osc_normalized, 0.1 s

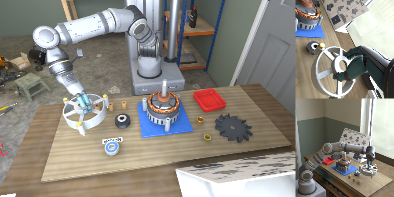R 483 -283 141, -1 0 -100, 87 49 0, 51, tips 15 7 105, 19 71 105, 5 71 105. Base. Camera 913 -127 527, -74 10 -67, 14 99 -1

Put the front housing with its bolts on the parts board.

[0.000, -0.034, -0.107, 0.000, 0.000, 0.000, 0.09, -0.008, 0.000, -0.001, 0.000, 0.000, 0.000, 0.000, 0.000, 0.000, 0.000, 0.000, 0.000]
